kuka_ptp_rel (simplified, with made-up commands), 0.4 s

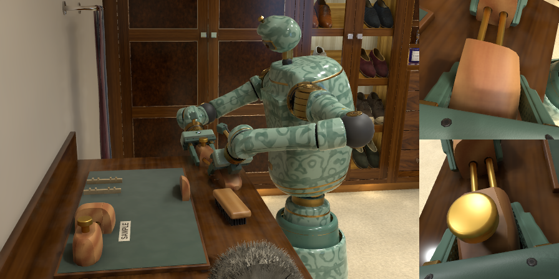R joints 75 6 -73 90 -103 59 -50, 427 198 17, -20 83 -51, 97 23 -1, 55. L joints 105 98 -104 122 -66 65 -87, 393 308 21, 18 -75 -64, -97 -25 2, 64. Torso joints 234. Base. Camera 600 1670 499, -12 -96 -27, -99 12 1

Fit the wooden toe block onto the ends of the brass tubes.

R: PTP_REL {A1 0.00, A2 0.02, A3 0.01, A4 0.08, A5 -0.04, A6 0.01, A7 0.05}
R: GRIP(45.4)
L: PTP_REL {A1 -0.17, A2 -0.61, A3 0.23, A4 0.96, A5 -0.36, A6 -1.41, A7 1.77}
L: GRIP(54.0)
